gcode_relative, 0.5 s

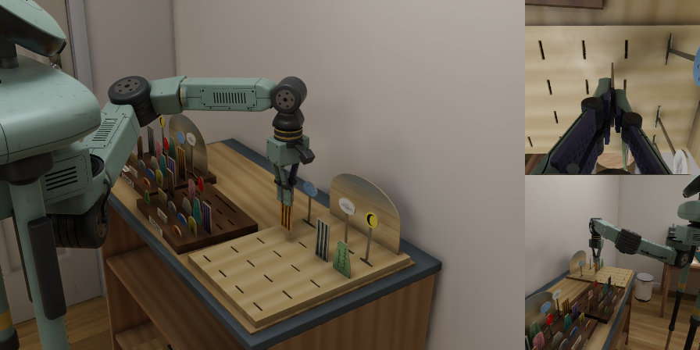R 712 -82 148, 1 0 -100, 98 -17 1, 2. Base. Camera -196 -957 784, 62 66 -42, 73 -68 1

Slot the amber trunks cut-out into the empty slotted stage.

G91 G1 X-50.5 Y97.7 Z10.2 A-0.2 B0.0 C-1.4 S0.0
